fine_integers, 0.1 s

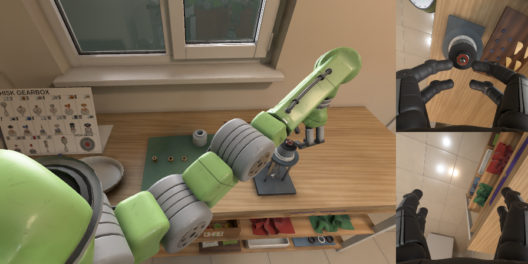R 473 -426 185, 0 0 -100, 64 77 0, 126, tips 18 -74 147, 18 74 147, -18 74 147, -18 -74 147. L 626 -52 244, 0 0 -100, 69 72 0, 26, tips 18 21 130, 18 -21 131, -18 -21 131, -18 20 131. Base. Head 28 46. Camera 106 36 708, 61 33 -72, 47 -88 0
47341,-42619,18496,10705,29529,8,12610,1842,-7384,14667,1842,7366,14673,-1842,7366,14673,-1842,-7366,14673,62555,-5171,24384,-11772,-29120,-30,2644,1807,2121,13049,1842,-2124,13082,-1842,-2100,13112,-1842,2045,13112,0,0,0,4888,7986

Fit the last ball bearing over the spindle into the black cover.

47344,-42626,18491,10707,29534,-1,12610,1842,-7381,14669,1842,7362,14675,-1842,7362,14675,-1842,-7362,14675,62556,-5165,24382,-11775,-29115,-31,1947,1807,1621,13049,1842,-1624,13082,-1842,-1500,13112,-1842,1445,13112,5,3,-1,4887,7986
